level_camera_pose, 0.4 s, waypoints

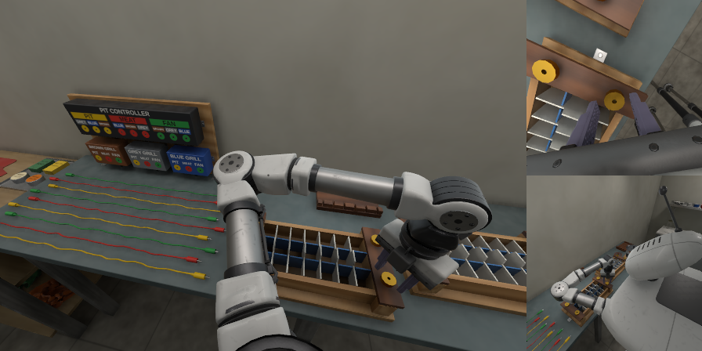R 278 439 201, 0 100 0, 47 0 -89, 44. Base. Camera 1408, 0 63 78, 100 0 0
R569610300500600500547500411044 B500500500

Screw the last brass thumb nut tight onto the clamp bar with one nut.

R569592300
